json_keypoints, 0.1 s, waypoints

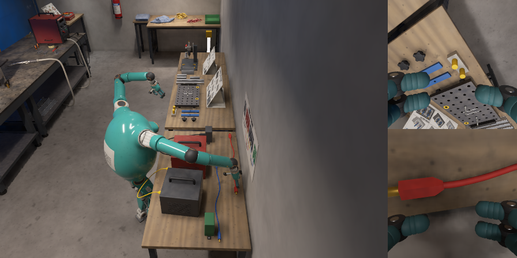R 448 -666 57, 30 -3 -95, 62 77 17, 44, tips 0 -31 129, 12 30 131, -12 30 131. L 410 303 337, 33 10 -94, -27 96 1, 43, tips 0 31 130, 12 -29 131, -12 -29 131. Base. Camera -603 -1566 1565, 47 64 -60, 80 -60 -1
{"right": {"points": [412.1, -662.8, 171.0, 428.3, -690.5, 51.1, 467.7, -641.4, 62.1], "thumb": [0.0, -31.0, 128.9], "index": [11.5, 30.0, 130.7], "middle": [-11.5, 30.0, 130.7]}, "left": {"points": [371.2, 290.8, 450.2, 402.0, 333.1, 337.7, 418.8, 272.2, 337.1], "thumb": [0.0, 30.8, 129.6], "index": [11.5, -29.5, 130.5], "middle": [-11.5, -29.5, 130.8]}, "base": [0.0, 0.0, 0.000]}

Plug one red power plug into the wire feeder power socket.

{"right": {"points": [425.7, -662.0, 139.2, 441.9, -689.6, 19.2, 481.2, -640.6, 30.2], "thumb": [0.0, -31.4, 128.8], "index": [11.5, 29.7, 130.6], "middle": [-11.5, 30.1, 130.6]}, "left": {"points": [371.0, 290.5, 449.6, 401.8, 333.2, 337.2, 418.5, 272.0, 336.5], "thumb": [0.0, 31.4, 129.4], "index": [11.5, -29.7, 130.1], "middle": [-11.5, -29.5, 131.1]}, "base": [0.0, 0.1, 0.000]}
